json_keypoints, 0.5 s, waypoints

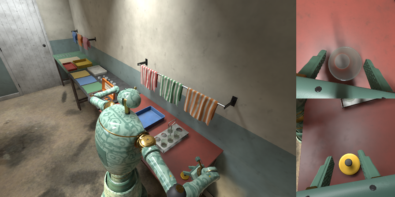R 304 -439 89, 0 71 -71, 100 0 0, 50. L 422 564 76, 44 -21 -87, -42 -91 1, 78. Base. Camera -307 -724 1084, 53 64 -55, 78 -63 2
{"right": {"points": [304.2, -524.0, 174.0, 268.9, -439.2, 89.2, 338.7, -439.2, 89.0]}, "left": {"points": [369.1, 589.6, 180.1, 401.3, 519.8, 75.8, 442.8, 608.3, 75.2]}, "base": [0.0, 0.0, 0.000]}

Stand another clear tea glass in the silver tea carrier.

{"right": {"points": [304.3, -524.0, 174.0, 268.9, -439.3, 89.2, 338.8, -439.2, 88.9]}, "left": {"points": [368.4, 589.6, 179.9, 402.7, 524.2, 75.5, 440.2, 604.2, 75.1]}, "base": [0.2, 0.0, 0.000]}
